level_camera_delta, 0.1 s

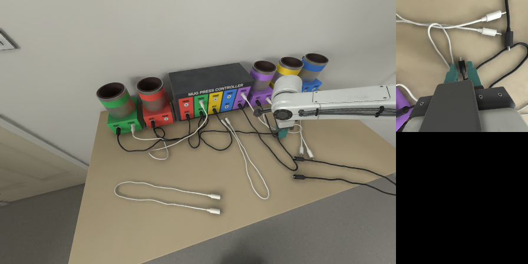R 361 467 335, 38 92 -4, -10 -1 -100, 27. Base. Head -14 54. Camera 494, 0 81 58, 100 0 0

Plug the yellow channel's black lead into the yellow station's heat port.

R500508500500500500495 B500500500 E499500
